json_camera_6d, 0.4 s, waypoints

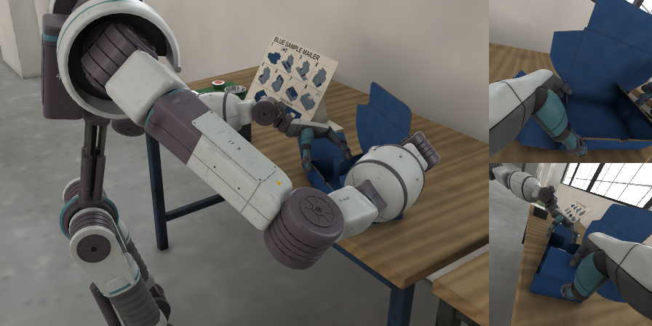R 344 62 1626, -10 73 68, -7 -68 73, 32, tips 22 21 153, 22 93 155, 9 55 93. L 261 -7 1857, 37 88 -29, -89 25 -38, 119, tips 21 18 150, 33 -121 155, 4 -126 154. Base. Camera 1741, -2 -88 -47
{"right": {"position": [0.344, 0.062, 1.626], "rotation": [-0.992, -0.020, -0.121, -0.075, -0.684, 0.725], "gripper": 0.032, "thumb": [0.022, 0.021, 0.153], "index": [0.022, 0.093, 0.155], "middle": [0.009, 0.055, 0.093]}, "left": {"position": [0.261, -0.007, 1.857], "rotation": [0.255, -0.404, -0.879, -0.891, 0.254, -0.376], "gripper": 0.119, "thumb": [0.021, 0.018, 0.150], "index": [0.033, -0.121, 0.155], "middle": [0.004, -0.126, 0.154]}, "base": [0.000, 0.000, 0.000]}

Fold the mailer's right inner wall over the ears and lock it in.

{"right": {"position": [0.348, 0.084, 1.656], "rotation": [-0.956, 0.140, -0.257, -0.285, -0.639, 0.714], "gripper": 0.029, "thumb": [0.021, 0.024, 0.153], "index": [0.022, 0.091, 0.155], "middle": [0.008, 0.054, 0.093]}, "left": {"position": [0.261, -0.005, 1.858], "rotation": [0.259, -0.408, -0.876, -0.893, 0.245, -0.378], "gripper": 0.119, "thumb": [0.021, 0.017, 0.150], "index": [0.030, -0.120, 0.156], "middle": [0.006, -0.123, 0.154]}, "base": [0.000, 0.000, 0.000]}
